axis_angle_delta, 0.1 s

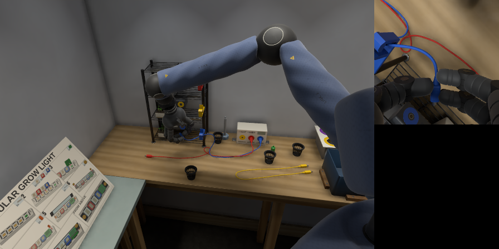R 862 55 121, 11 -27 -96, -14 95 -29, 5, tips 0 -16 159, 15 9 160, -15 14 161. Base. Camera -54 334 820, 79 -27 -55, -35 -94 -5

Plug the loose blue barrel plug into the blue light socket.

position: 0.5 0.5 0.1; rotation: 0.18 -0.04 -0.98 13.7; gripper: 0.0; thumb: 0.0 1.5 -0.9; index: 0.0 -1.2 -0.7; middle: 0.0 -1.4 -0.7
base: 0.0 0.0 0.0
